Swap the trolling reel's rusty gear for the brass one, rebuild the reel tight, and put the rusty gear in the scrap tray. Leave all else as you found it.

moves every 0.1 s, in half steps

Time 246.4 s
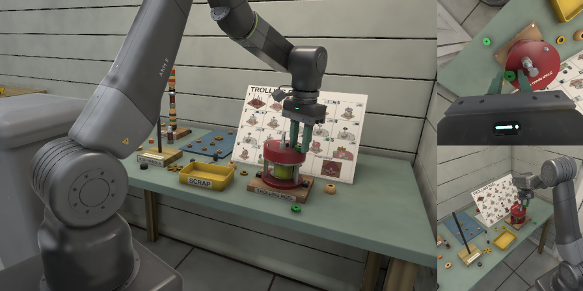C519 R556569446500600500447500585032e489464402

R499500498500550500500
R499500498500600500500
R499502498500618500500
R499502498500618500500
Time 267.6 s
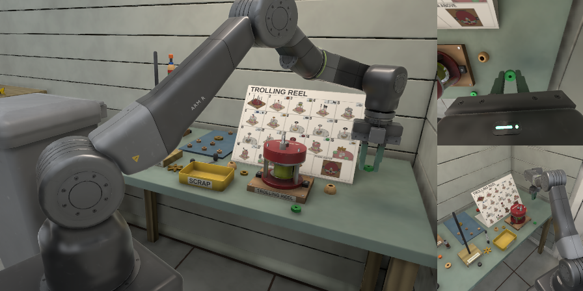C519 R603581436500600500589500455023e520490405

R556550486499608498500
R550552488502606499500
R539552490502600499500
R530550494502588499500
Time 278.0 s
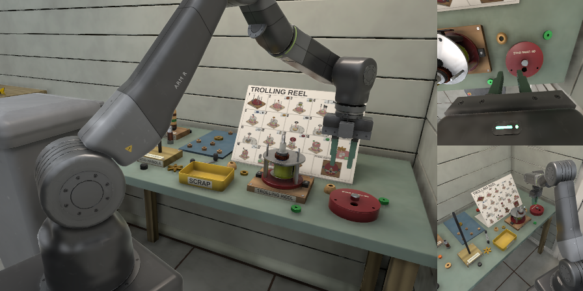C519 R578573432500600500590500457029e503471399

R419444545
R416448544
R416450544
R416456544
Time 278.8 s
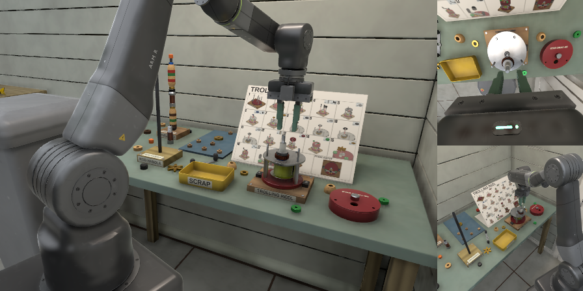C519 R547557449500600500590500457029e481459399

R492548503
R498554501
R500546500
R499530498
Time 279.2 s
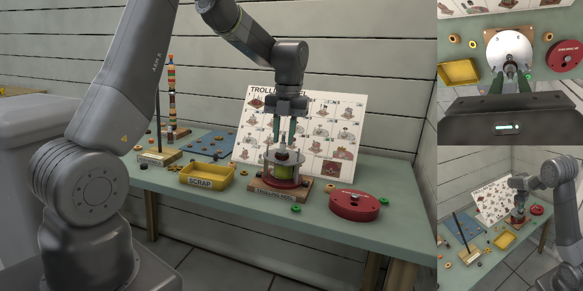C519 R546567450500600500590500457029e483461402

R499514498
hold
hold
R500500500502502499471
hold
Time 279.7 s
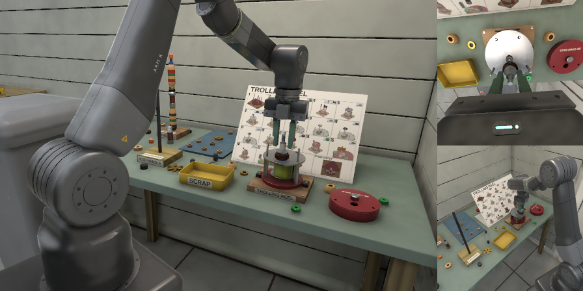C519 R546569450500600500590500457029e483462403

R499502498500500500500
R499502498
hold
hold
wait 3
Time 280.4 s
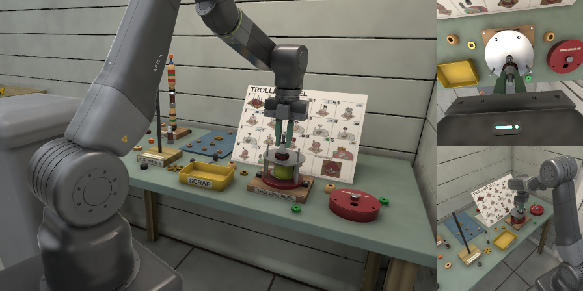C519 R546569450500600500590500457017e483462402

R499494498
R499486498
R500480500
R500478500
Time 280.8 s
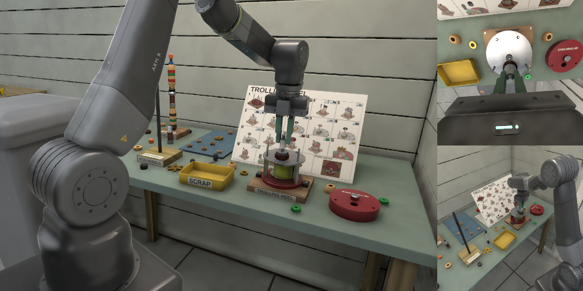C519 R546566450500600500590500457017e483461402

R499476498
R499476498
R499476498
R498478501
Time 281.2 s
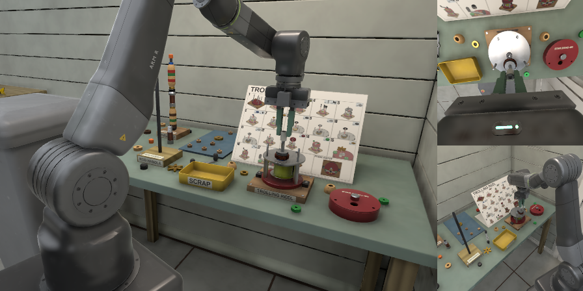C519 R546560450500600500590500457017e481459400

R498478501
R500478500
R499478498
R499482498
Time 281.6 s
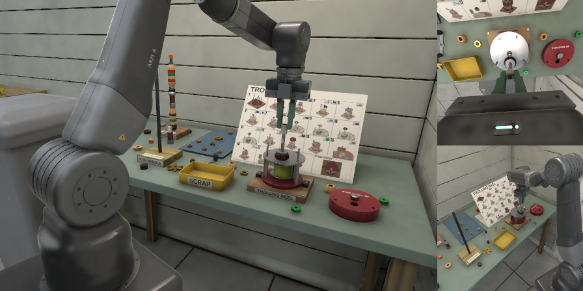C519 R546555450500600500590500457017e480458398

hold
hold
hold
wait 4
R498496497500502500500
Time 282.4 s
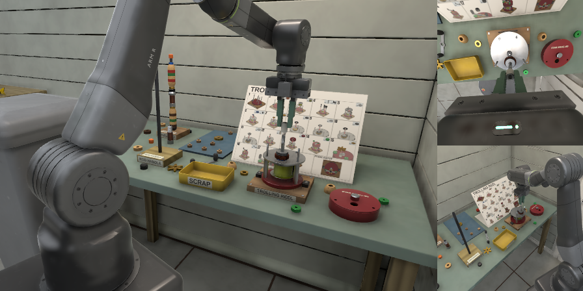C519 R546554450500600500590500457017e479458398

R491494494500506500500
R477502487500512500500
R459516479500516500500
R442532471500520500500
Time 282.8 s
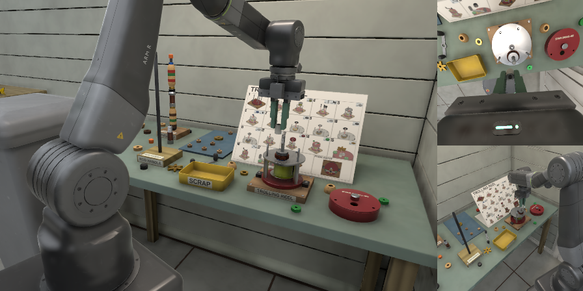C519 R540556446500600500585500448017e476456395

R433546465500522500500
R432558464500524500500
R437568468500526500500
R449580474500526500500
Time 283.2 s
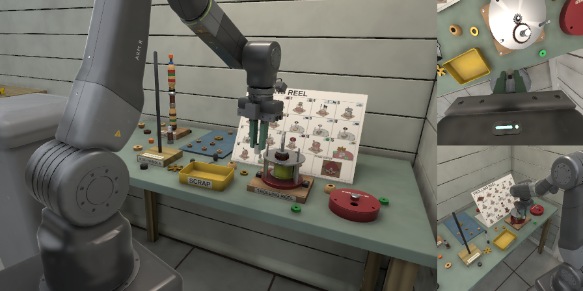C519 R526569439500600500574500433017e471453392

R461588478500526500500
R473592485500524500500
R482590491500524500500
R489580495500520500500
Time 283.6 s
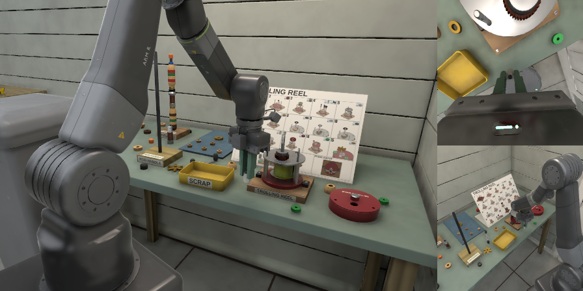C519 R520589436500600499560499420017e474457400

R495564496500514500500
R499550498
R500540500
R500528500
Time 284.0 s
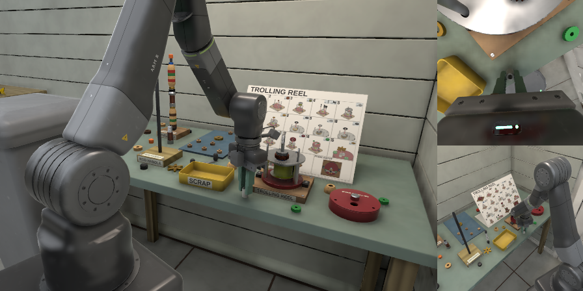C519 R520599436500600499557499418017e479462407

R499518498502500499513
R499510498
hold
hold
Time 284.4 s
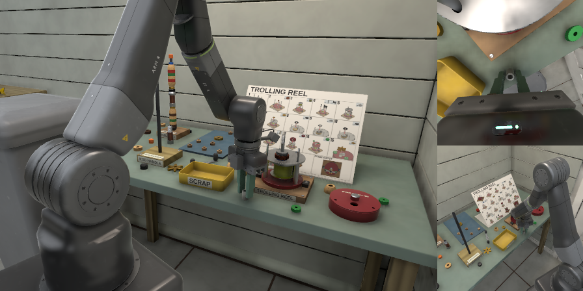C519 R520600436501600500557500418025e480463408

hold
hold
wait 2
R500490500
R500476500500500500518
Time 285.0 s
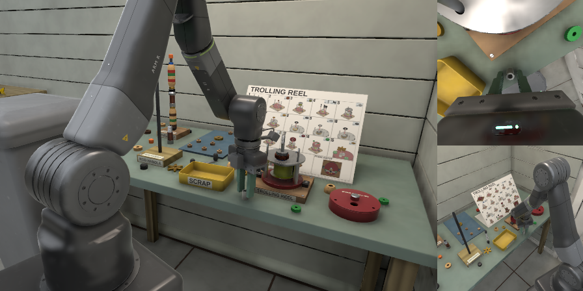C519 R520599436501600500557500418030e480463408

R499464498500498500500
R500452500500492500500
R507434503500484500500
R512418507500478500500
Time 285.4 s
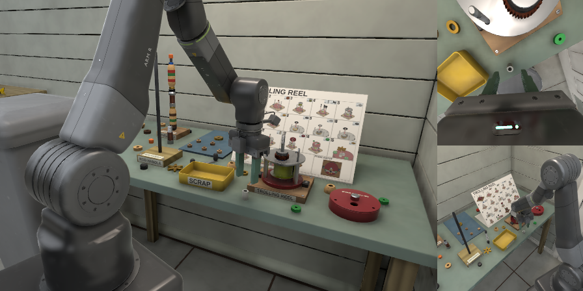C519 R521586437501600500564500423048e475458401

R522410512500474500500
R536408517498472501500
R551416526498472501500
R563428532500472500500
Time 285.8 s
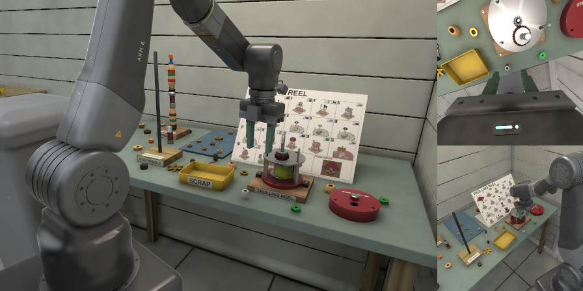C519 R530567442500600500578500438048e472454394

R571442537500472500500
R572454536500474500500
R559472530500478500500
R543490521500482500500
